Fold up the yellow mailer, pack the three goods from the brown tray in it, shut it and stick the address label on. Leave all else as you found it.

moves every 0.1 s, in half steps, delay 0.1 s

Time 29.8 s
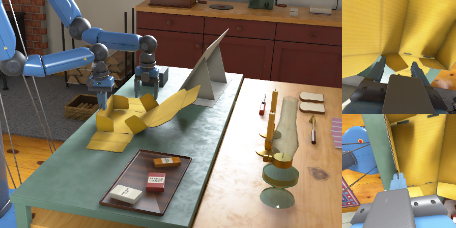C524 R436693695505600499598495483003e358639669 L477690722498600501401498517071e406624750

L445498510
L445510510
L448518508
L468524503500500500500
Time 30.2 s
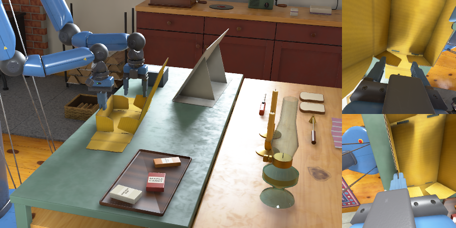C524 R436693695505600499598495483003e358639669 L465689724498600501401498517071e394632753

L488524495499500496500
R502510499 L496524487
R502504499 L497526482
R502502499 L498528486
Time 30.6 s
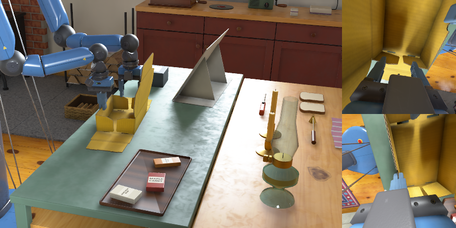C524 R435693695506600499598494483003e358639669 L462690722502600500401502517070e388634755

hold
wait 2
R502502499501500502520
hold
hold
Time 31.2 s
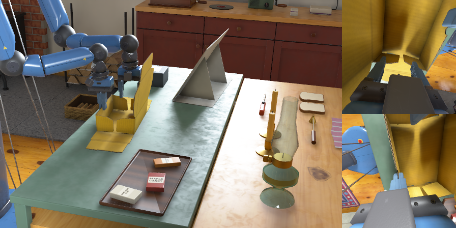C524 R436693695506600499598494483003e358639669 L461690721502600500401502517070e388634754

hold
hold
hold
R505488495
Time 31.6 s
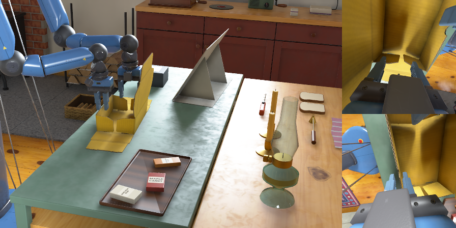C524 R435693695505600499598495483023e358639669 L461690721502600500401502517070e388634754

R502462485 L501526502
R502458458500514500478 L499526502499500504495
R505480424498540501500 L497526503
R507498400499558502500
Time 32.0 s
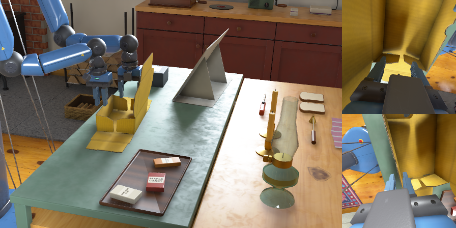C524 R435686688506600499597494475023e356639668 L461690721503600500401503517070e388634754

R506502396499562502500
R506502396497562503500
R508504396497562503500
R514510396496562501500
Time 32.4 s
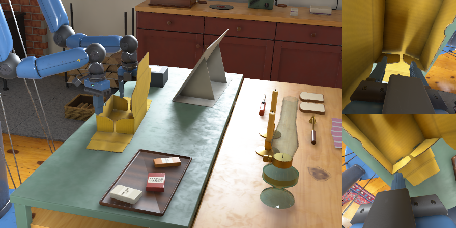C524 R435686665502600496575496434000e355639664 L461691721502600500401502517064e388634754

R519520399496562501500
R525530404497562503500
R531534406497562503500
R532538408496562501500
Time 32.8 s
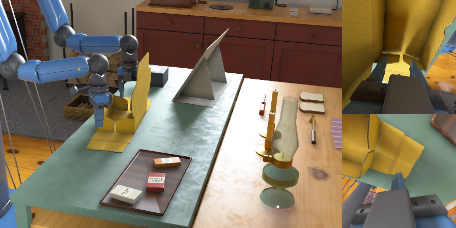C524 R439691643498600494536495407000e360638659 L461691721502600500401502517064e388634754

R532538408496562501500
R525528428498548501500
R513514467498522501500
R507504494
